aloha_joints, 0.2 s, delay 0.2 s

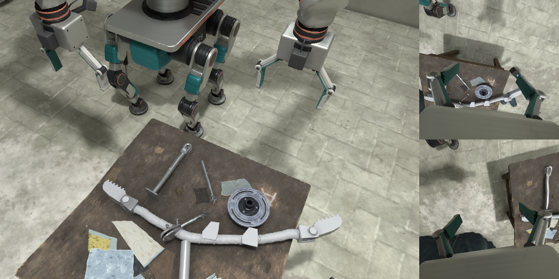R joints 140 0 -100 94 -114 96 -116, 562 72 207, -3 0 -100, 0 100 0, 144. L joints -38 62 82 132 124 -112 51, 377 570 220, -3 0 -100, 0 100 0, 144. Torso joints 31. Camera 967 628 750, -56 -25 -79, -45 89 4
[-0.668, 1.080, 1.437, 2.310, 2.156, -1.959, 0.892, 1.00, 2.441, 0.008, -1.738, 1.649, -1.987, 1.677, -2.025, 1.00, 0.031]

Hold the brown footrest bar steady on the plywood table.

[-0.712, 1.039, 1.545, 2.337, 2.144, -1.867, 0.828, 1.00, 2.601, 0.004, -1.774, 1.693, -1.919, 1.616, -1.965, 1.00, 0.006]
